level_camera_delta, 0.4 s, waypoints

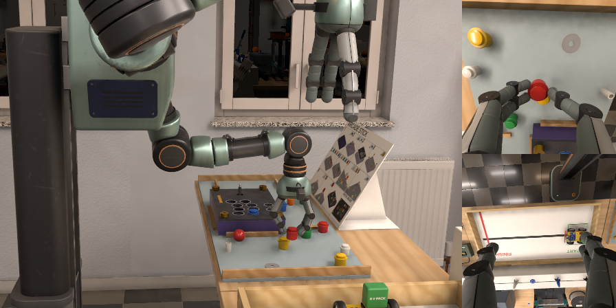R 136 115 797, 0 100 0, -12 0 99, 126, tips 0 -75 146, 12 74 147, -12 74 147. L 174 567 1544, 0 100 0, -100 0 -10, 26, tips 0 22 145, 12 -21 147, -12 -21 146. Base. Camera 649, 1 23 97, 100 -2 0

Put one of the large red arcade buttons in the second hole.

R500500501 L442469647500499500485t500491497i500509498m500507498 B500500500
